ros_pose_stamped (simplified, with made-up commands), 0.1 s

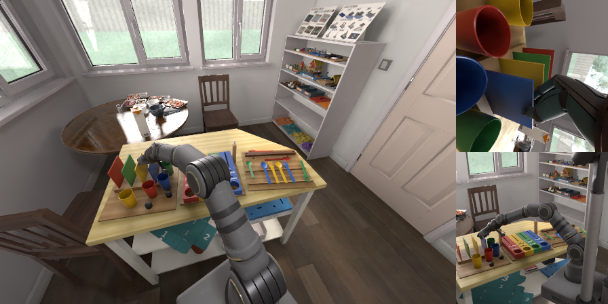R 704 106 125, 64 -31 -71, 39 92 -5, 1, tips 13 31 104, 17 45 105, 3 45 106. Base. Head -33 39. Camera 12 112 661, 65 -43 -63, -55 -83 0
pose: {position: {x: 0.7040, y: 0.1056, z: 0.1246}, orientation: {x: 0.176, y: 0.907, z: -0.099, w: 0.370}}
gripper: {position: 0.0014}
thumb: {thumb_x: 0.0126, thumb_y: 0.0310, thumb_z: 0.1041}
index: {index_x: 0.0173, index_y: 0.0450, index_z: 0.1054}
middle: {middle_x: 0.0028, middle_y: 0.0450, middle_z: 0.1055}
base: {forward: 0.0000, left: 0.0000, turn_left: 0.000}
head: {pan: -0.583, tilt: 0.687}

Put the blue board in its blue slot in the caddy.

pose: {position: {x: 0.7042, y: 0.1062, z: 0.1285}, orientation: {x: 0.176, y: 0.907, z: -0.100, w: 0.370}}
gripper: {position: 0.0000}
thumb: {thumb_x: 0.0126, thumb_y: 0.0415, thumb_z: 0.1006}
index: {index_x: 0.0170, index_y: 0.0401, index_z: 0.1036}
middle: {middle_x: 0.0034, middle_y: 0.0417, middle_z: 0.1045}
